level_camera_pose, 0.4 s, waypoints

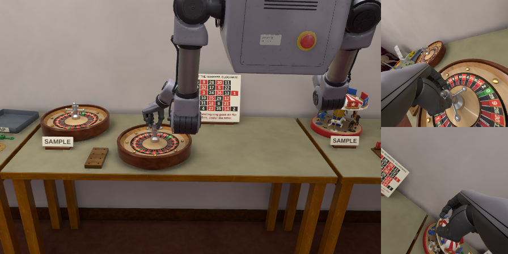R 550 325 1432, 13 98 15, 1 -16 99, 10, tips 15 29 124, 22 64 126, 5 44 74, -11 40 66, -27 38 59. L -140 633 1336, 0 100 -1, 81 0 -58, 16, tips 15 -31 124, 22 -62 125, 5 -63 125, -12 -41 58, -27 -39 53. Base. Camera 764, 1 43 90, 100 -3 0
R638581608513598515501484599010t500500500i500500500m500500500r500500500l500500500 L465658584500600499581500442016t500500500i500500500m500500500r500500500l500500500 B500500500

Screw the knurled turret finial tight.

L465658584500600500509500400002t502474490i499513495m500514494r500499499l500499498
